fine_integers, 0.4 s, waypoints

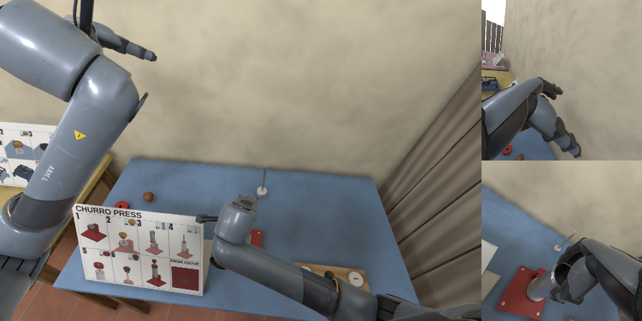R 452 -72 1030, 0 -1 -100, 90 -43 0, 44, tips 14 11 123, 26 70 124, 6 72 125, -14 43 56. L 599 131 1499, 74 -45 -50, -58 -80 -13, 96, tips 17 13 122, 29 -106 124, 6 -107 125, -18 -107 121. Base. Camera 129 -13 1658, 67 -11 -74, -17 -99 0
45240,-7197,103032,26521,16735,-117,4355,1442,1098,12346,2565,7016,12427,560,7189,12472,-1359,4311,5625,59892,13120,149927,24064,-8770,14465,9600,1683,1272,12193,2905,-10595,12350,560,-10686,12460,-1799,-10704,12098,0,0,0

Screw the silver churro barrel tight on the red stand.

45135,-7247,102915,26492,16774,-112,3130,1409,1037,12348,2565,7073,12481,560,7193,12474,-1350,4320,5628,59885,13116,149931,24058,-8766,14471,9600,1682,1272,12193,2905,-10594,12350,560,-10686,12460,-1800,-10705,12098,0,-6,-5
